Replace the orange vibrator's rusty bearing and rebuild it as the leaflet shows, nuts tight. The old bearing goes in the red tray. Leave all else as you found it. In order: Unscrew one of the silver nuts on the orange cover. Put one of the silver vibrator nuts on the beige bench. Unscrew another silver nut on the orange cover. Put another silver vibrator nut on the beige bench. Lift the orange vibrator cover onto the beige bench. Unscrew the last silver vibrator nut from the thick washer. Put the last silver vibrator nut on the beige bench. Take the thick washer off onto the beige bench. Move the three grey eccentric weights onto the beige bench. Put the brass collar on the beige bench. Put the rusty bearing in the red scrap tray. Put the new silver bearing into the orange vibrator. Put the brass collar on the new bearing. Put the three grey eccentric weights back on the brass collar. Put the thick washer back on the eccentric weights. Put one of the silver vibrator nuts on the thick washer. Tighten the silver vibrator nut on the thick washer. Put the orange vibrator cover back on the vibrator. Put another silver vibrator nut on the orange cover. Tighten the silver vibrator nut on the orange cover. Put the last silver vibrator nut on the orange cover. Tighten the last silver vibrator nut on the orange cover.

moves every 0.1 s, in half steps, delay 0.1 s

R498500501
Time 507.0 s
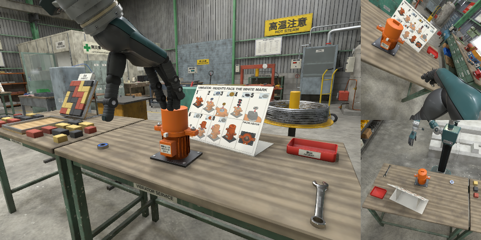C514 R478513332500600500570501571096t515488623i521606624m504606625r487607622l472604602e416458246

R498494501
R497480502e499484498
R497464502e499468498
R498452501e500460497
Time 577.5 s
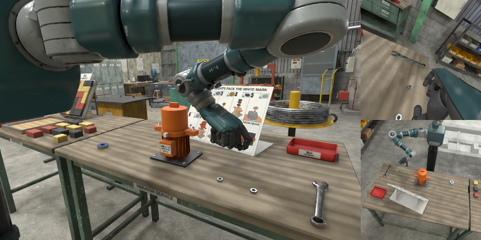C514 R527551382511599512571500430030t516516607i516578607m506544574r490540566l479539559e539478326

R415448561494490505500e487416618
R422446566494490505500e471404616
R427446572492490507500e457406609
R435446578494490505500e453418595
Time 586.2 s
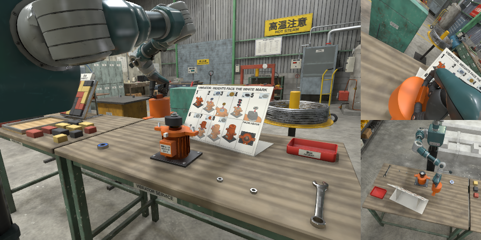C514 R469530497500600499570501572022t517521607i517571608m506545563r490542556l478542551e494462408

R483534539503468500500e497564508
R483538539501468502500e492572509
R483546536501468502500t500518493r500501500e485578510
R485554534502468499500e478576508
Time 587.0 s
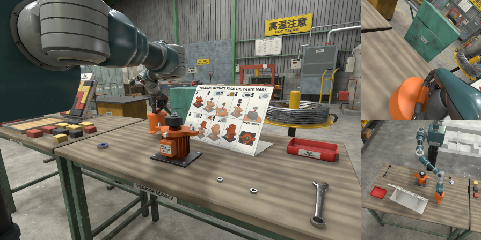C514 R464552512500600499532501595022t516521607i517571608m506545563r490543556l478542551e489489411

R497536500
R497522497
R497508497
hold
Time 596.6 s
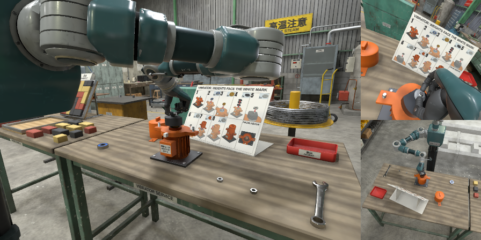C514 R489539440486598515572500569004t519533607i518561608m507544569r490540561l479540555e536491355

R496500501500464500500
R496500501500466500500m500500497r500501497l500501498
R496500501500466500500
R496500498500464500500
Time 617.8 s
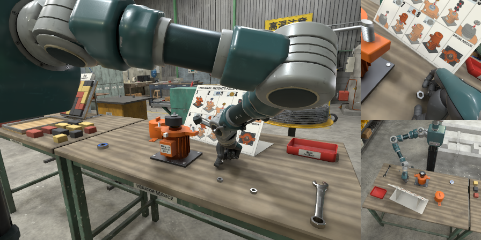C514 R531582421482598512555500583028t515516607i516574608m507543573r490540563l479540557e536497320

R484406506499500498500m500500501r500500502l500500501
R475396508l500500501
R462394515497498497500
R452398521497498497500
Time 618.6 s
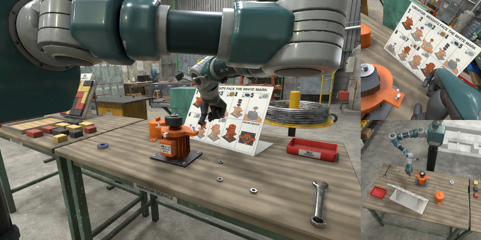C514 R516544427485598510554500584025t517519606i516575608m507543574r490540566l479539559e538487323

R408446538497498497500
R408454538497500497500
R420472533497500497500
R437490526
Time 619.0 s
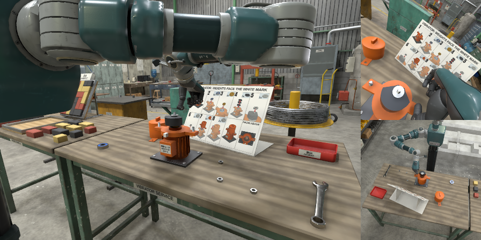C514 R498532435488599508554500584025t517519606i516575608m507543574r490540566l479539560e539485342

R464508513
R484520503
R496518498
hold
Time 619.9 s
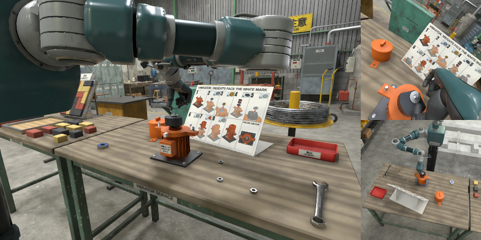C514 R490534439488599507554500584025t517519606i516575608m507543574r490540566l479539560e537487351

R494532502
R494528502e500508500
R494518502
hold
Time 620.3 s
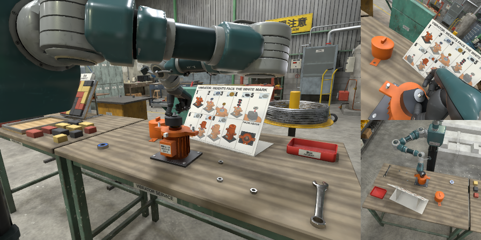C514 R489540440488599507554500584025t517519606i516575608m507543574r490540566l479539560e537489352

R496502498
Rt500501500i501497500
Rt500504500i501495500
hold
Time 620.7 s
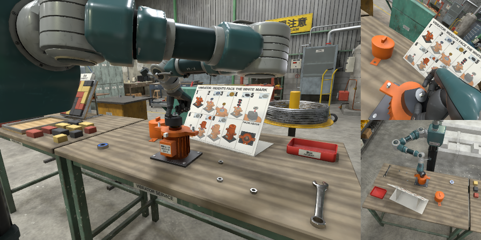C514 R489541440488599507554500584024t517519606i516574608m507543574r490540566l479539560e537489352

Ri500495500
Rt500502501i500495500
Ri500495500
Rt500504501i500501500
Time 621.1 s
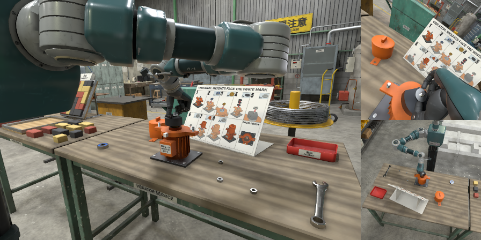C514 R489541440488599507554500584018t517523606i517568608m507543574r490540566l479539560e537489352

hold
Rt501505500
hold
hold
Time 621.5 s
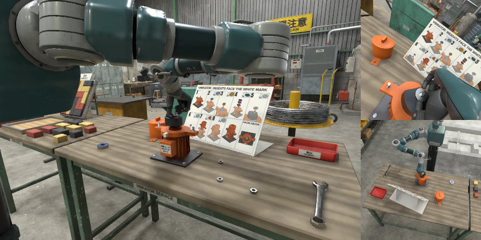C514 R489541439488599507554500584015t517526607i517569608m507543574r490540566l479539560e537489352

Rt500500499i500498499
Rt500502499i501495498m500500498r500500498l500500498
Rm500500497r500500497
Rt500504499m500500497l500500497
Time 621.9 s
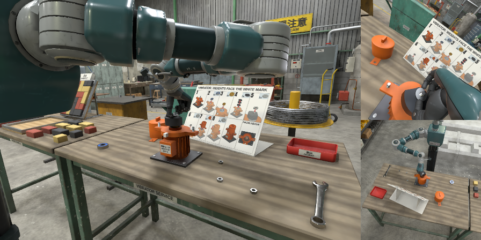C514 R489541440488599507554500584014t517526606i517568607m507543574r490540565l479539559e537489352

R497494500t500505499i500495499m500500497r500500497
R497486500m500500497r500500497l500500498
R497474500t500506499i501493498m500500497l501501498
R496468498t501508498i501494498m500500497r500500497l501501498
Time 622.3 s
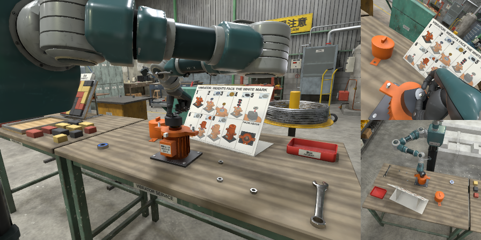C514 R489540440488599507554500584013t517527606i517567607m507543570r491540561l479539556e537489352

R496472498t501505498i501496498m500500497l500501498
R497480500t501504498i501497499m500500497r499501498l500501498
Rt500504498m500501498
R497496500i500497499r499501499l500501499
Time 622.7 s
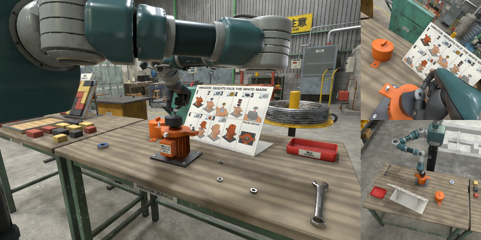C514 R489535440488599507554500584013t518527607i518567608m507543566r490540559l479540553e537486352

Rr500502499
hold
R494498500
R490490501
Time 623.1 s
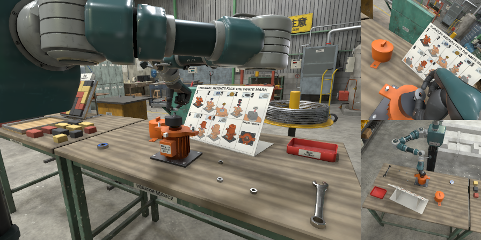C514 R489534440488599507554500584013t517527606i517567608m507544565r490542557l478541552e537486352

R483484502
R457484506
R433490511
R410500515
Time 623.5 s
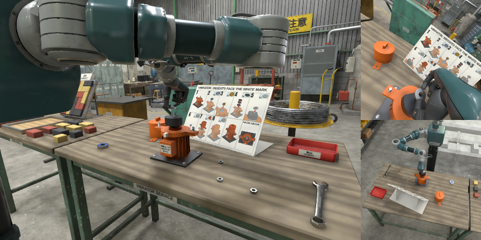C514 R485532440488599507554500584013t517527606i517567608m507544565r490543557l478541552e536485356

R400512516
R396522514
R400526516i501495498
R407536512i500496499
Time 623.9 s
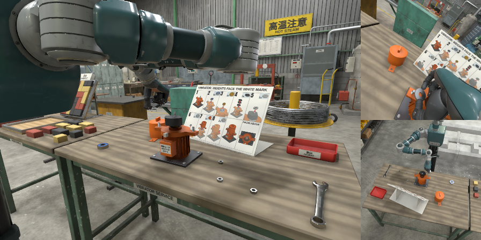C514 R466534444488599507554500584013t517527606i517567608m507544565r490543557l478541552e529488375

R416548513500502500500
R427562511
R437572510
R449584505
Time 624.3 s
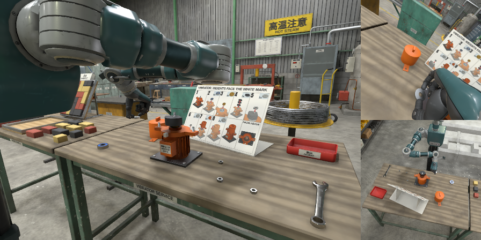C514 R448544447489599507554500584013t517527606i517567608m507544565r490543557l478541552e517495390

R459594504i501496498
R469600504t500505498i501495497m500500499
R479600503i501494497r500500499l500500499
R487592501t501507498
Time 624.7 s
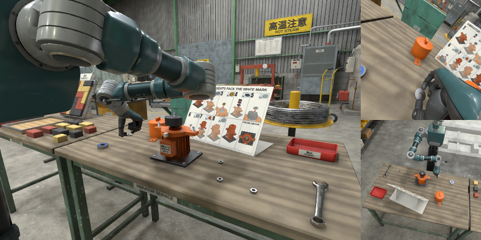C514 R439563448489599507554500584013t517527606i517567608m507544565r490543557l478541552e509506394

R493580498t501508497i501493497m500501499
R496556498i502492497
R499534498
R500514500t500507497i501493497r500501499
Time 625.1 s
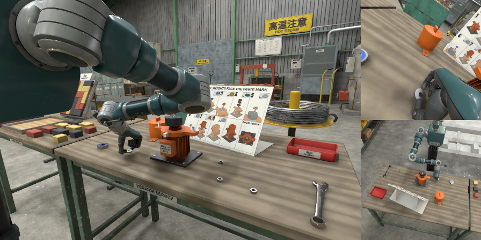C514 R438580448488599507554500584014t518527606i517567608m507545563r490542557l478541551e505514393

R499504498t500504498i500496498m500500499
Rt500503499m500499500
Rm500499501r500500501
R497500500t500504499l501500501
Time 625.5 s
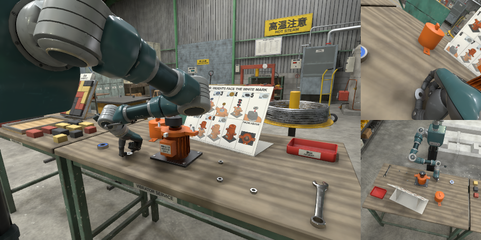C514 R438582448488599507554500584014t518527606i517567608m507545563r490543556l478541551e505515392

R497502500m500500501
R497504500
R497506500
R497506500
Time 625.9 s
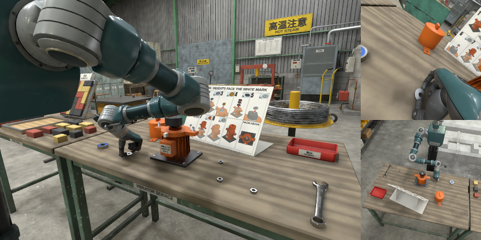C514 R438582448488599507554500584014t518527607i517567608m507545564r490543557l479541552e505515393

R499506498
R499508498t500505498
R497500500
Rt500506498m500500499l500500499
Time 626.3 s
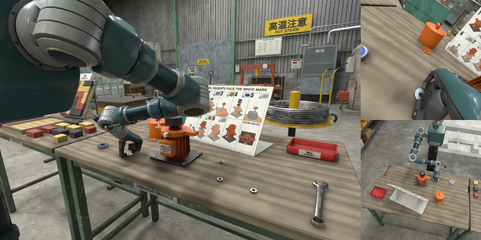C514 R438583449488599508554500584014t518527606i517567607m507545564r490543557l479541552e505516392

Rr499500499
R499500498i501495499
hold
hold
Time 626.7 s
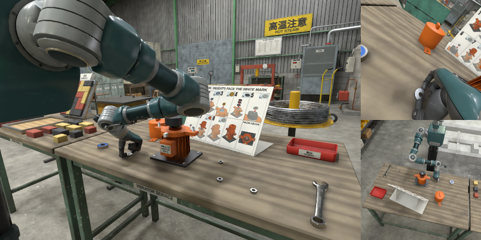C514 R438583449488599507554500584014t517527606i517567607m507545563r490543556l478541551e505515393

Rt500504499i500496499
Rt500501500i500499500
Rt500499500i500501500
Rt500498500i500502500
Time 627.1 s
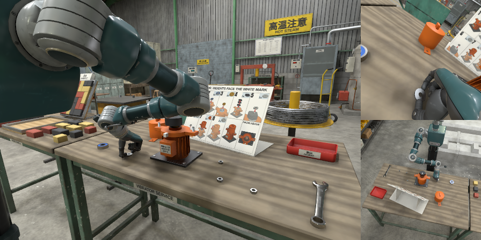C514 R438583449488599507554500584014t517527607i517567608m507545563r490543556l478541551e505515393

Rt500497500i500503500
Rt500497500i500503500
Rt499496500i499503500m500499504r500499504l500499503
Rm500499507
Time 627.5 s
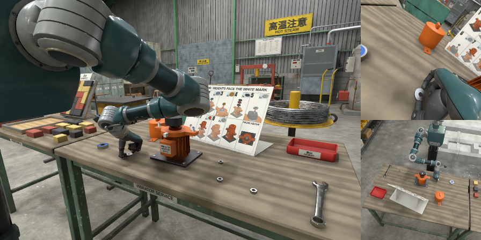C514 R438583449488599507554500584018t517524607i517570608m507545563r490543556l478541551e505516392

Rm500499507r501497505l501497504
Ri500501500m500500506r501498504l501499505
R499498498r500498503
R499492498m500500503r500500502
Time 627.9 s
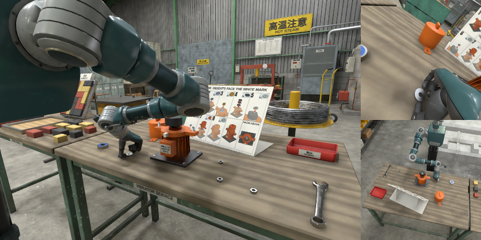C514 R438583449488599507554500584021t516522607i517572608m507543571r490540562l479539556e505516392

R497484500r500500502l500500502
R497472500
R497464500r500500502
R498470501
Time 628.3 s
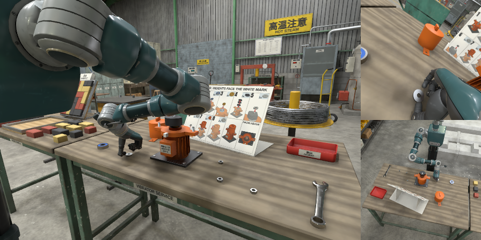C514 R438580448488599507554500584021t516522607i517572608m507543574r490540565l479539559e505514393

R497482500
R499490498
R499496498
hold
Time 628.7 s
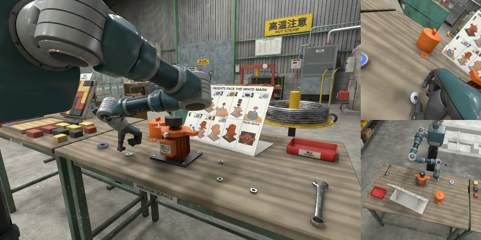C514 R438575448488599507554500584021t516522607i517572608m507543574r490540566l479539560e506512394

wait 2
Rt501497505i500504507m499500506
Rt502488514i501515515m498504523
Rt500477517i505526516m498527543
Rt499472510i505525508m501552543
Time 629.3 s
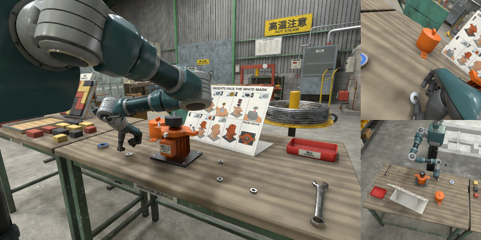C514 R438575448488599507554500584029t518517613i516579617m505543584r490540566l479539560e506512394

Rt500480502i504512501m501557524
Rt498491499i503506499m501536506
Rt498496499m501516499
hold
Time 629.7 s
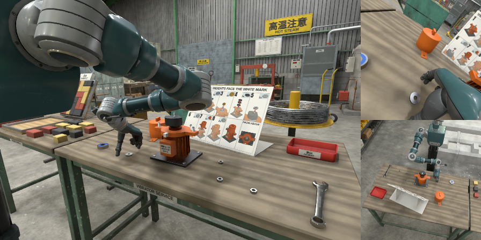C514 R438575448488599507554500584096t517490623i522603625m506602626r490540566l479539560e506512394

hold
hold
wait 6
R497488500t500508501i500493501m500496500
R499472498t500510501i500488501m500491500
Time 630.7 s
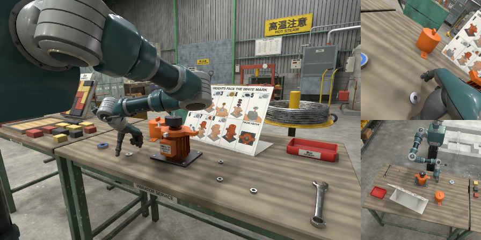C514 R438575448488599507554500584096t515488623i523606624m507607625r490540566l479539560e506512394

R503446497t500509501i500488501m500488500
R507422496499500498500t500507500i500495500m500489500
R520406496499500496500i500497500m500495500
R533400492498500494500t500504500m500499500
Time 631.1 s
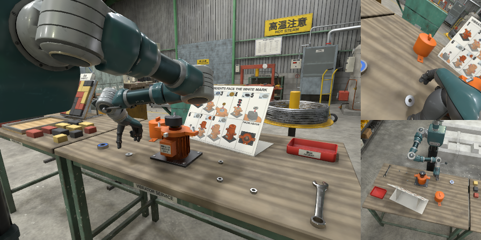C514 R439565448489599507554500584079t515499624i523593625m507594625r490540566l479539560e508506394

R549402489496500495500t500501500m500499500e543442479
R560410487496500495500e548446466
R575424482496500493500
R584434480496500493500
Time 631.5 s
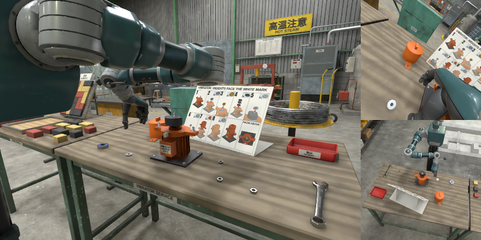C514 R449545446492600505555500584074t515502624i523591625m507592625r490540566l479539560e517493391

R591444479495500494500
R595452481495500494500
R596460479496500493500
R593466479498498494500
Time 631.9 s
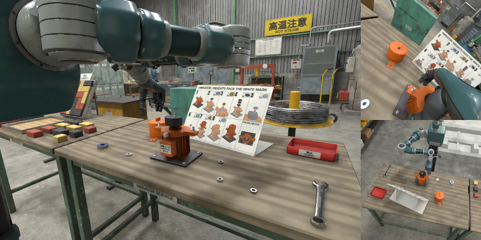C514 R469532442497600502554500584074t515502624i523591625m507592625r490540566l479539560e529483376

R578482482496498495500
R558500487497500497500
R530516495
R510522499
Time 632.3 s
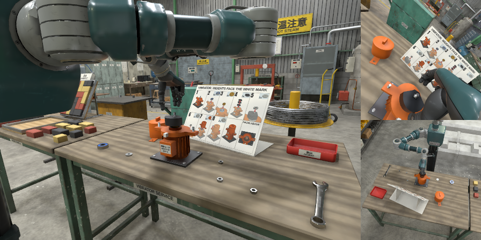C514 R487528438500600500554500584074t515502624i523591625m507592625r490540566l479539560e535480361

R499516498
hold
hold
hold
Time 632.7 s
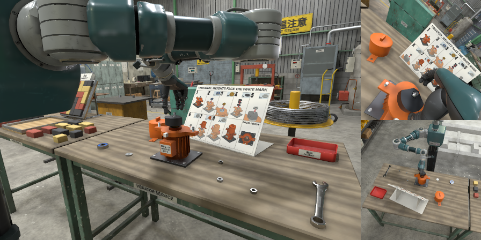C514 R488532437500600500554500584074t515502624i523591625m507592625r490540566l479539560e536481359

R497506500
R497514503
R496526501
R497536500
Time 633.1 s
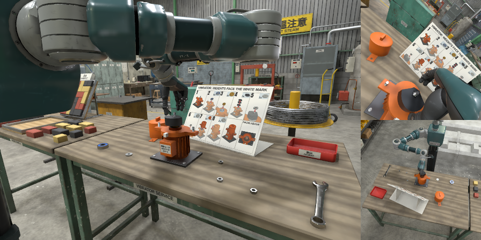C514 R488533437500600500554500584074t515502624i523591625m507592625r490540566l479539560e536482359

R497542500
R497540500
R496530498
R496518498
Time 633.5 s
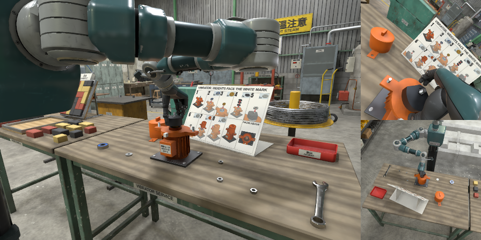C514 R488541438500600500554500584074t515502624i523591625m507592625r490540566l479539560e535487359

R496510498
hold
hold
Rt500504500i500497500m500497500
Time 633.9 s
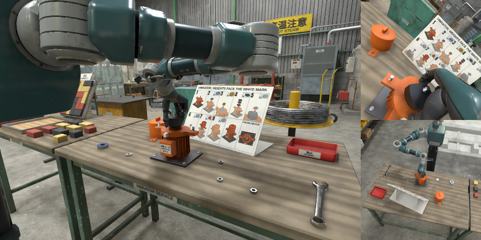C514 R488544437500600500554500584074t515502624i523591625m507592625r490540566l479539560e535488359

Rt500506500i500495500m500495500
Rt500506500i500495500m500495500
Rt500506500i500495500m500495500
Rt500505500i500495500m500495500
Rt500505500i500495500m500495500
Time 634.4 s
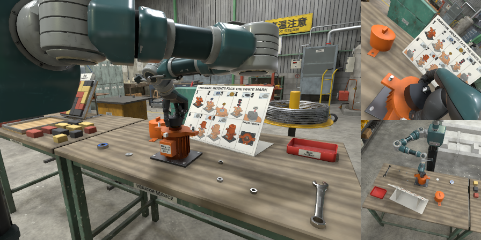C514 R488544437500600500554500584062t515509624i523586625m507586625r490540566l479539560e535488359

Rt500499500i500495500m500495500
Rt500499500i500495500m500495500
Ri500495500m500495500
Rt500506500i500499500m500499500
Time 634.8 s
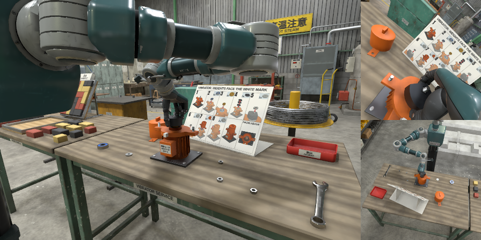C514 R488544437500600500554500584055t515509624i523580625m506580625r490540566l479539560e535488359

Rt501518499i500495500m500495499r500501498l500500498
Rt501527496i499491498m499491497r500500497l501500497
R497498500t502527496i499488498m499488497
R498494501t502527495i499485498m499486497r500500497l501501497
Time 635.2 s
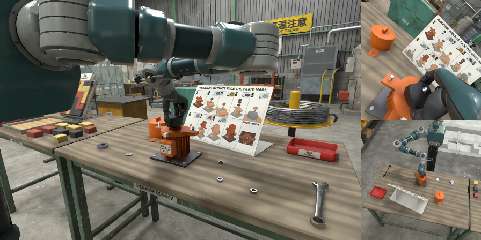C514 R488544437500600500554500584052t515513624i523579625m506579625r490540564l479539558e535488359

R498488501m500486497r500500497
R497476500i499486498r500500497l500500498
R497464500t501528495r500500497l500500498
R497454500
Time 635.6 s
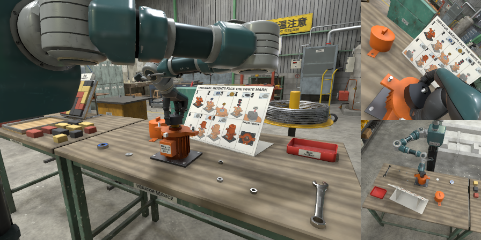C514 R488542437500600500554500584051t515512625i523578626m506578625r491540560l479540555e535487359

R497446500r499501497l500501498
R497448500
R496458498
R496472498r500501499l500501498
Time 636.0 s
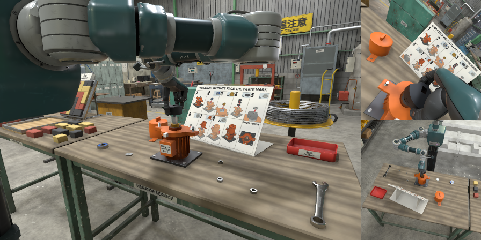C514 R488532438500600500554500584051t515512625i523578626m506578626r490540557l478541552e536483359

R497482500
R497488500
Rr500502499
hold
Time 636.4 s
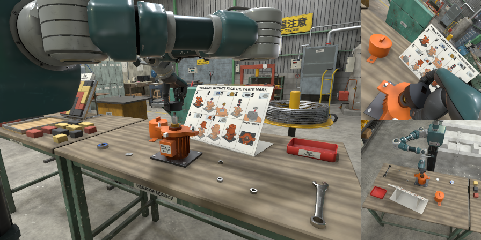C514 R488529437500600500554500584051t515512625i523578626m506578626r490541557l478542551e536481359

hold
R499484498
R503472495
R522466483500502500500
R543472470500504500500
